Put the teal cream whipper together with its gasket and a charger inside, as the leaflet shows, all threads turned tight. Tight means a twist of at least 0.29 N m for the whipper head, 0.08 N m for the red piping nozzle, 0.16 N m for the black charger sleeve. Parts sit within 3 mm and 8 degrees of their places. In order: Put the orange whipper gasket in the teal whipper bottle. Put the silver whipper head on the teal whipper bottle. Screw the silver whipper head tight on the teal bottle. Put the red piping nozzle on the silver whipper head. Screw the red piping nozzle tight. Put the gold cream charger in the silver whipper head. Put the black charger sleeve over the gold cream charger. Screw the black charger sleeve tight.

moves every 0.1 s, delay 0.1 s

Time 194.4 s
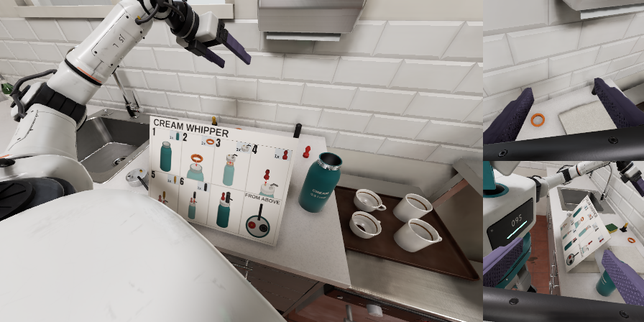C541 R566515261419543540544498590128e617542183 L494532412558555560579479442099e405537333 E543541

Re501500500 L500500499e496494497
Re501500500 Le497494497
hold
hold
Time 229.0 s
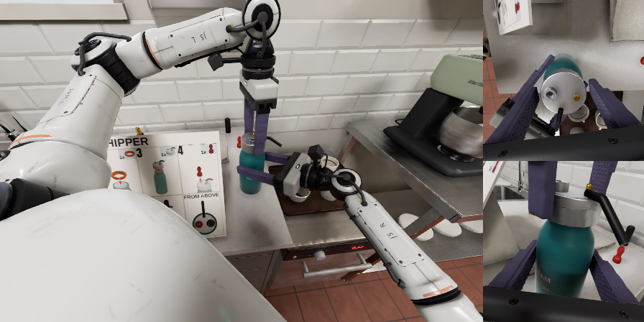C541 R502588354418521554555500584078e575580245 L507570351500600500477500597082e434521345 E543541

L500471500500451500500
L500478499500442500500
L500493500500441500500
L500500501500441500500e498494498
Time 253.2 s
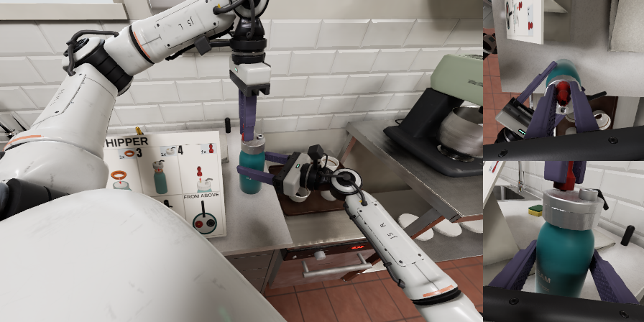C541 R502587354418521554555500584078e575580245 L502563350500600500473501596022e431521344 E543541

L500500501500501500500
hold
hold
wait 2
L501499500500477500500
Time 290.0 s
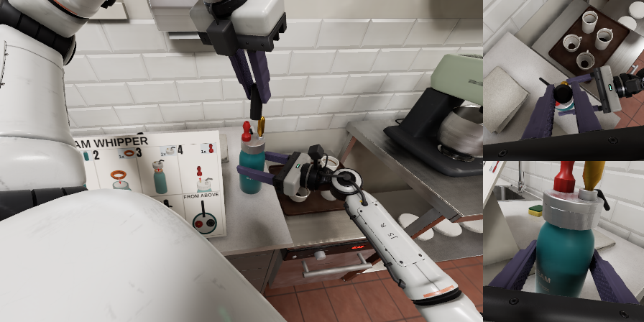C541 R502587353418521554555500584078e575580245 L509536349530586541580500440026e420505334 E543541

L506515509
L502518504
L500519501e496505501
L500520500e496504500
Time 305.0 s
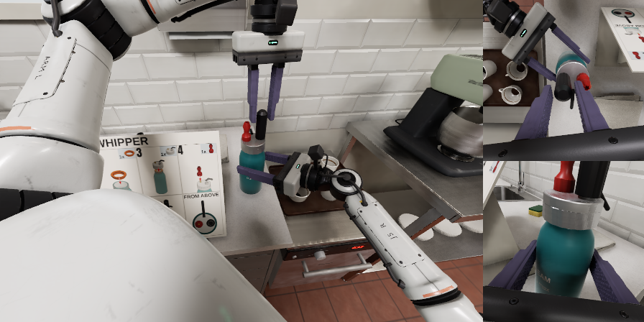C541 R502587354418521554555500584078e575580245 L511551352500600500407500463036e439504340 E543541

L501500500500442500500
L500500500500442500500e499492495
L500500500500441500500
L500500499500441499500e498490494
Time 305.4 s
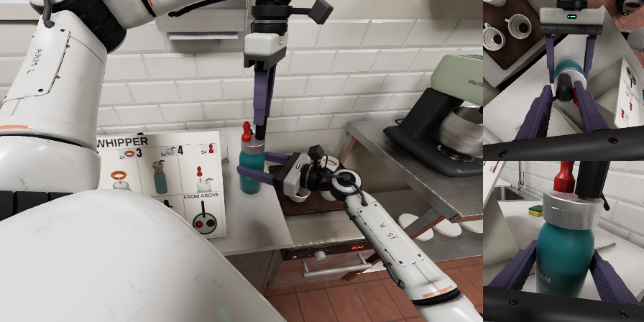C541 R502587353418521554555500584078e575580245 L511552352500600500469500405036e439500338 E543541

L500500500500442499500
L500499500500442500500
L500500500500442500500
L500500500500442500500
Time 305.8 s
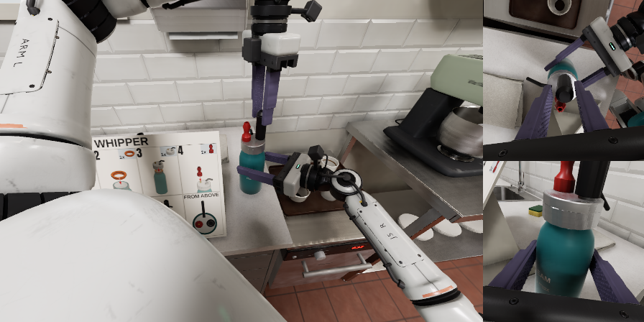C541 R502587354418521554555500584078e575581245 L511551352500600500554500416036e439497335 E543541

L500500500500442500500
L500500500500442500500
L500500500500442500500
L500500500500442500500e500500499
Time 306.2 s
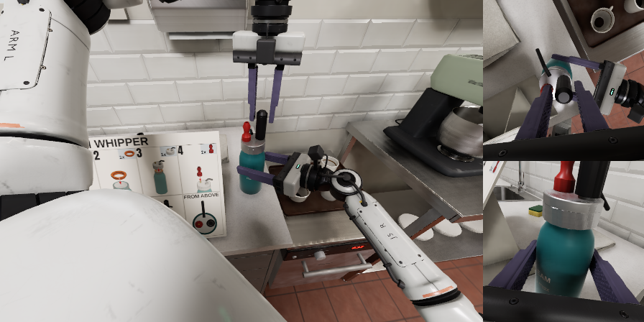C541 R502587354418521554555500584078e575581245 L511551352500600500599500489036e439494333 E543541

L500500500500442500500
L500501501500442500500e500502501
L500499500500442500500
L500500500500446500481
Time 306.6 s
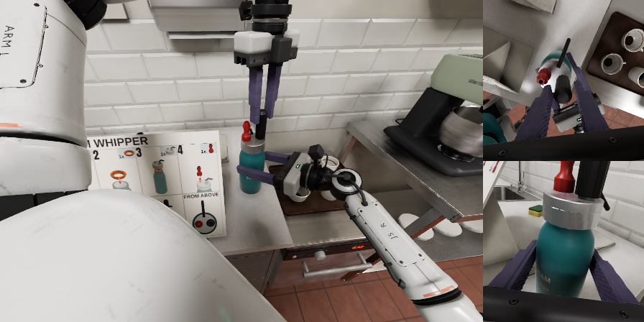C541 R502587353418521554555500584078e575580245 L511551352500600500572500569036e439493333 E543541

L500500500500464500500
L500500500500485500500
L500500500500496500500
hold
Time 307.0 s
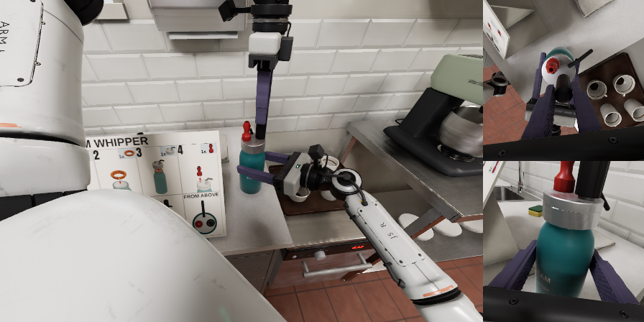C541 R502587354418521553555500584078e575580245 L511551352500600500526500597026e439491331 E543541

hold
hold
hold
L500500501500524500500
L500500501500549500500
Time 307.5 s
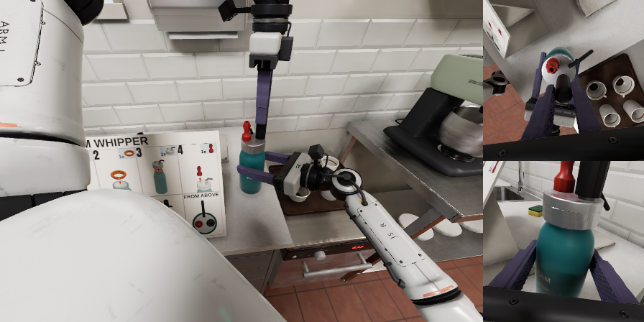C541 R502587354418521554555500584078e575580245 L511551352500600500529500596026e439491331 E543541

L500500501500557500500
L500500500500558500500e499508506
L500500500500558500500
L500500500501558500500
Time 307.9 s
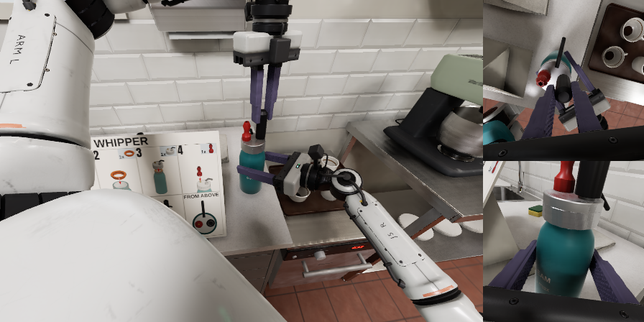C541 R502587354418521554555500584078e575580245 L511551352500600500592500540026e439496335 E543541

L500500501501558500500
L500500501500558500500e500507504
L500500501500558500500
L500500500501558500500
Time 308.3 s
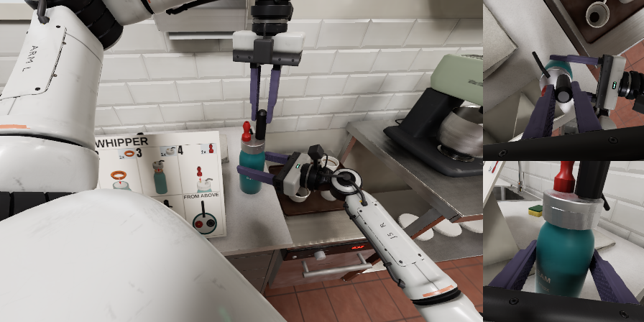C541 R502587354418521554555500584078e575580245 L511552352500600500589500455026e439500337 E543541

L499500500501558500500
L499500501501558500500e501506503
L500500501501558500500
L500500501501558501500
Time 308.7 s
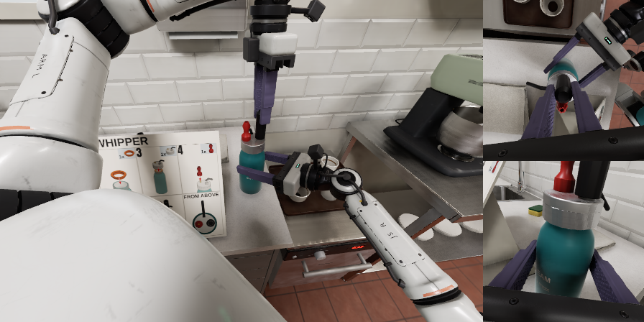C541 R502587354418521554555500584078e575580245 L511551352500600499523499403026e439503339 E543541

L500500501501558501500e502505503
L499500501501558500500
L499500501501558500500
L500500501501558500500e502505503
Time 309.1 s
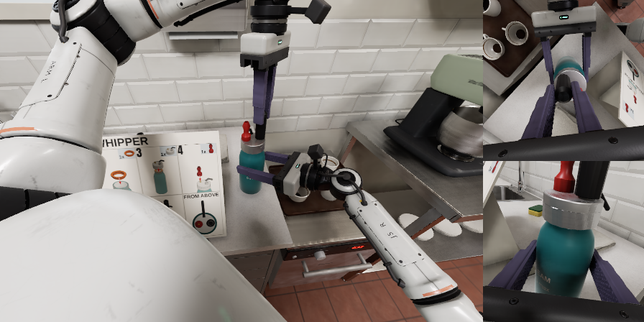C541 R501587354418521554555500584078e575580245 L511552351500600499439500420026e440506341 E543541

L500500501501558500500
L500500501501558500500
L500500501501558500500e500498499
L500500502501558500500
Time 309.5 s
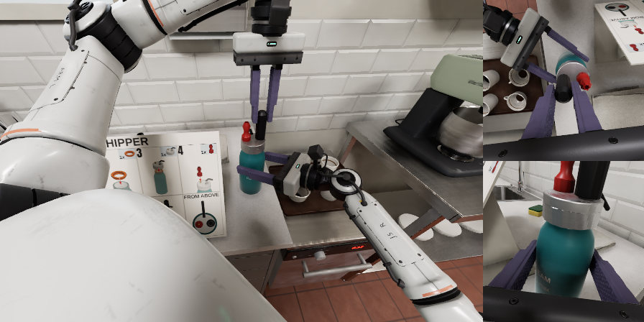C541 R502588354418521554555500584078e575580245 L511552351500600499400500496026e441510342 E543541

L500500501501558500500e500501500
L500500501501558500500
L500500501501558500500
L500500501501554500510e501504502
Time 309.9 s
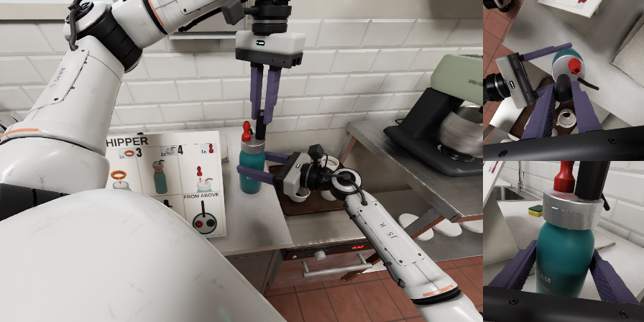C541 R502587354418521554555500584078e575580245 L511552351500600499433500574026e441510342 E543541

L500500501501536500500
L500500501501517500500
L500500501501506500500
hold
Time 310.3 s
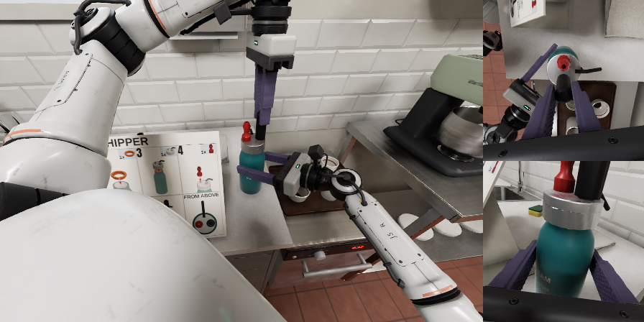C541 R502587354418521554555500584078e575580245 L511552352500600499473500596032e442511343 E543541

hold
hold
hold
L500500500500475500500
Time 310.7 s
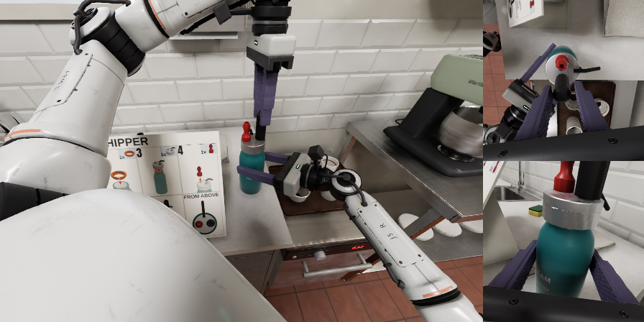C541 R502587354418521554555500584078e575581245 L511552352500600500473500596036e441511343 E543541

L500500500500451500500
L500500500500443500500e498493497
L500500500500442500500
L500500500500442499500
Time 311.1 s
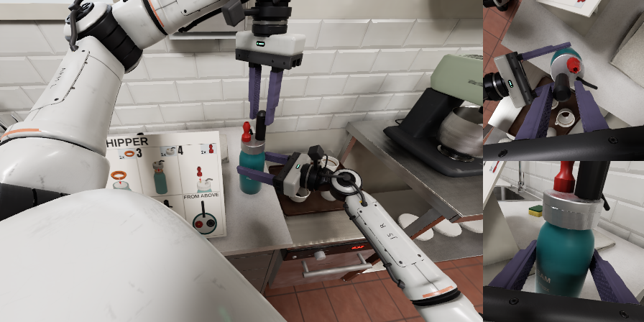C541 R502588353418521554555500584078e575581245 L511552352500600500418499557036e441510342 E543541

L500500500500442499500e497493496
L500500500499442500500
L501500500499442500500
L500500500500442500500e497492496
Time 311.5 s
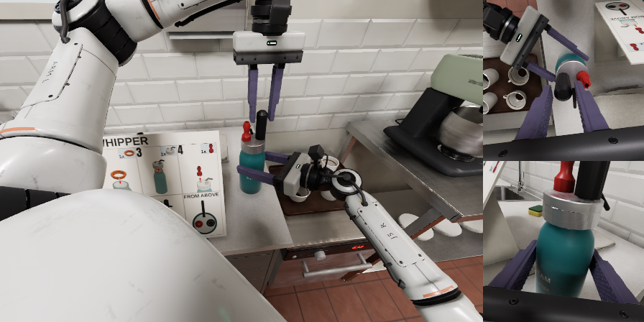C541 R502587354418521554555500584078e575580245 L511552352500600500404499473036e440507341 E543541

L500500500500441500500
L500500499500442499500
L500500500500442500500
L500500500500442500500e498491495
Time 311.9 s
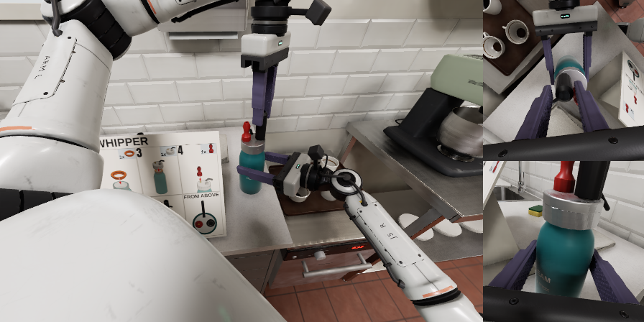C541 R502587354418521554555500584078e575580245 L511552352500600500459500409036e440504340 E543541

L500500500500442500500
L500500500500442500500
L500500500500442500500e499491495
L500500500500442500500
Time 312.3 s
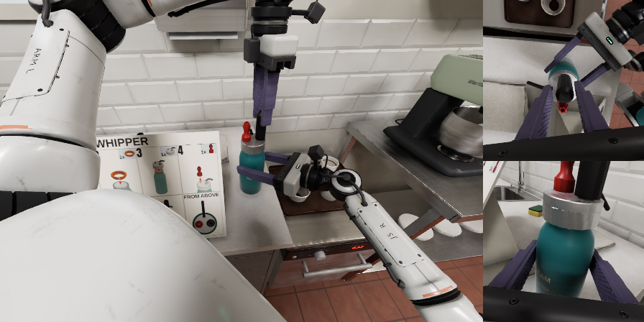C541 R502587354418521554555500584078e575581245 L511552352500600500544500410036e439501338 E543541

L500500500500442500500
L500500500500442500500e499491493
L500500500500442500500
L500499500500442500500
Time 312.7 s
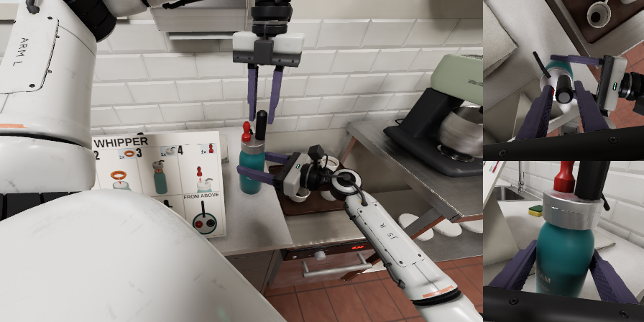C541 R502587353418521554555500584078e575580245 L511552352500600500597500477036e439497335 E543541

L500500500500442500500
L501500500500441500500
L500500500500442500500e500495497
L500500500500442500500e500501501
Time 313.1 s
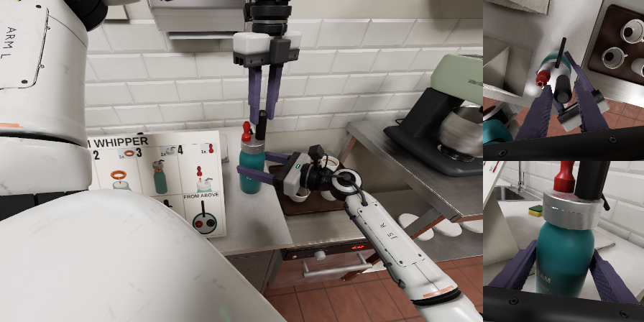C541 R502587354418521554555500584078e575580245 L511552352500600500579500561036e439493333 E543541

L500500500500445500481
L500500500500464500500
L500500500500485500500
hold
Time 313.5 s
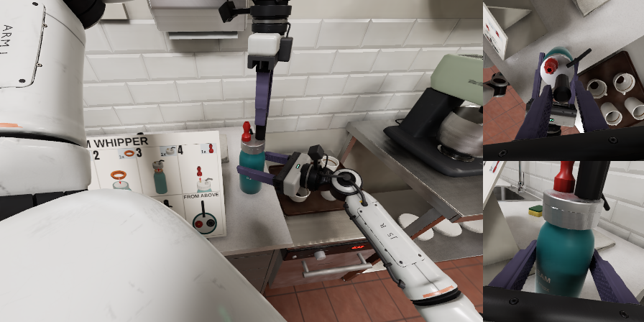C541 R502587354418521554555500584078e575580245 L511552352500600500526500597036e439492332 E543541

hold
hold
hold
L500500501500524500500
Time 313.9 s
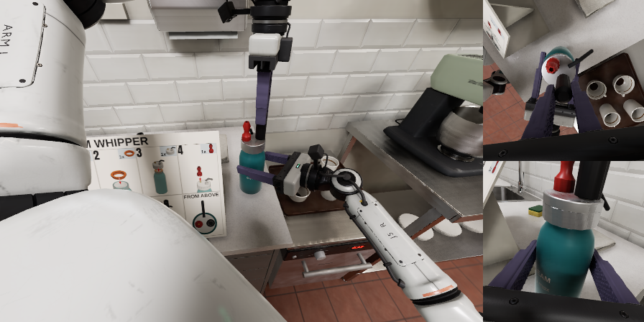C541 R502587354418521554555500584078e575580245 L511552352500600500525500597026e439492332 E543541

L500500501501549500500
L500500501501557500500
L500500501501557500500
L500500501501558500500
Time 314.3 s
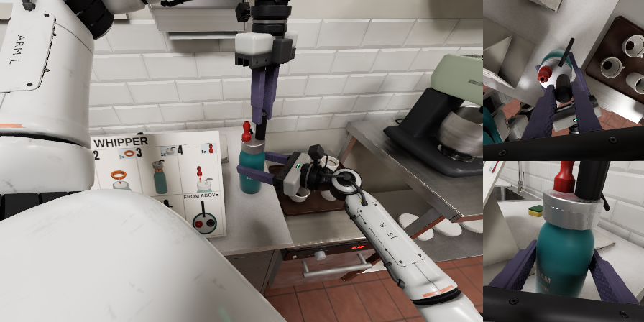C541 R502587354418521554555500584078e575580245 L511552352500600500580500559026e439496335 E543541

L500500501501558500500e500507504
L500500501501558500500
L500500500501558500500
L500500501501558500500
